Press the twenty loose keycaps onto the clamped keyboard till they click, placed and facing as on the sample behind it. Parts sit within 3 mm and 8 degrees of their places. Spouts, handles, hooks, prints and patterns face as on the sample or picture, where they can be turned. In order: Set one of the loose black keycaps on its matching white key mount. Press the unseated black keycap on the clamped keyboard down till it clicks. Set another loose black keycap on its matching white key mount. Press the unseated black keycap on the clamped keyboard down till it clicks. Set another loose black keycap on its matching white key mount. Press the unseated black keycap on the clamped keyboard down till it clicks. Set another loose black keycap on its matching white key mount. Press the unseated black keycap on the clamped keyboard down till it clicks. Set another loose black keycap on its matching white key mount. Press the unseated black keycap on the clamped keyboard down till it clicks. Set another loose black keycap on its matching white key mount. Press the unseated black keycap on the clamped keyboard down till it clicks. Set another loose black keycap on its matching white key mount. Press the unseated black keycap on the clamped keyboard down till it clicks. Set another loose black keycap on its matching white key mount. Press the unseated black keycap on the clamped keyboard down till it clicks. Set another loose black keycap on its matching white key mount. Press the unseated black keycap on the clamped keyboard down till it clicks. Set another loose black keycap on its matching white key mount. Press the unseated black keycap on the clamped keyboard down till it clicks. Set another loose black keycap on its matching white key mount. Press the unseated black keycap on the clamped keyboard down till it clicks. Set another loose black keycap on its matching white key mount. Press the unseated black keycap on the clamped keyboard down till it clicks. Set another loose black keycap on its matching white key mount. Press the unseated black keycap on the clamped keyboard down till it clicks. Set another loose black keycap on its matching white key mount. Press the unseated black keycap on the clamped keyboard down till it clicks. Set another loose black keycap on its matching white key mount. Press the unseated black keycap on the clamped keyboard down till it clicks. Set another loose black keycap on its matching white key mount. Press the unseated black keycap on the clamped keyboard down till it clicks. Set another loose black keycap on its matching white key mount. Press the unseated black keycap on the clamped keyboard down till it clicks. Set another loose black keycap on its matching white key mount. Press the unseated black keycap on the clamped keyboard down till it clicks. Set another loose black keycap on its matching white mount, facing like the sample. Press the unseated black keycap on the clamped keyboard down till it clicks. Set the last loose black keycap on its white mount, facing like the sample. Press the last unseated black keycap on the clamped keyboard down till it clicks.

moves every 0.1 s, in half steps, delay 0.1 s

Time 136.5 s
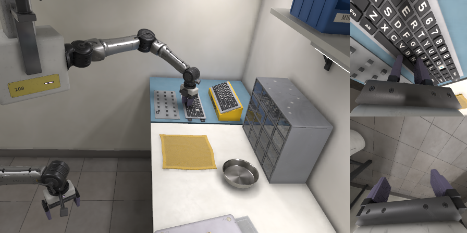C534 R418724418500600500421500439094e337685427 L539703595499600501572501431030e472629632

L480470483499536498500
L465482477502556501500
L456492472502570501500
L452498466500576500500
